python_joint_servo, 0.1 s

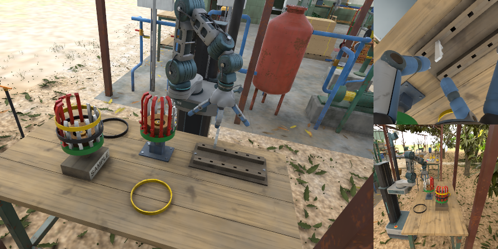R joints 2 -63 -4 131 0 53 51, 358 226 178, 0 0 -100, 99 16 0, 29, tips 0 -24 157, 124 0 138, 0 24 158, -124 0 138. Torso joints 566. Base. Camera 1211 314 714, -80 -21 -56, -32 94 10
arm.servo_j([0.037, -1.096, -0.077, 2.290, 0.005, 0.930, 0.894])
arm.gripper.move(0.029)
arm.move_thumb(0.000, -0.024, 0.157)
arm.move_index(0.124, 0.000, 0.138)
arm.move_middle(0.000, 0.024, 0.158)
arm.move_ring(-0.124, 0.000, 0.138)
torso.move(0.566)
base.move(0.000, 0.000, 0.000)

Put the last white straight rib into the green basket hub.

arm.servo_j([0.026, -1.102, -0.046, 2.292, -0.004, 0.890, 0.841])
